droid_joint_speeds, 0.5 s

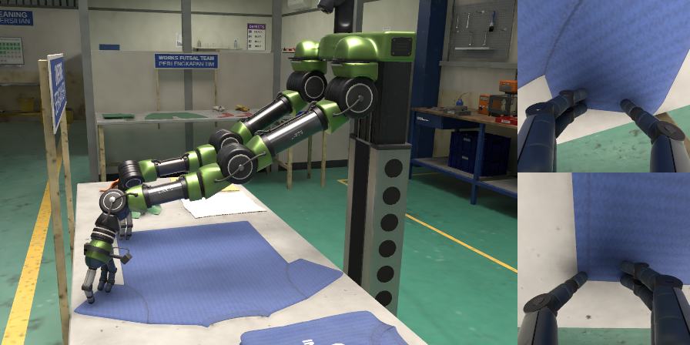R joints -12 52 31 -39 -76 -86, 763 -135 819, 9 5 -99, -31 95 2, 46, tips 0 -32 145, 12 31 147, -12 31 146. L joints 3 56 24 -36 -59 -102, 793 307 819, 10 -8 -99, 41 91 -3, 46, tips 0 32 145, 12 -31 147, -12 -31 146. Torso joints 583. Base. Camera 609 1565 1441, -19 -95 -23, -98 19 1

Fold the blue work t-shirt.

[-0.01, -0.01, 0.02, 0.00, -0.01, 0.00, 0.75, 0.000, 0.018, -0.001, 0.000, -0.019, -0.002, 0.000, -0.017, 0.000, 0.00, 0.00, 0.01, 0.00, 0.00, 0.00, 0.75, 0.000, -0.017, -0.001, 0.000, 0.020, -0.004, 0.000, 0.017, 0.000, 0.000, 0.000, 0.000, 0.000]
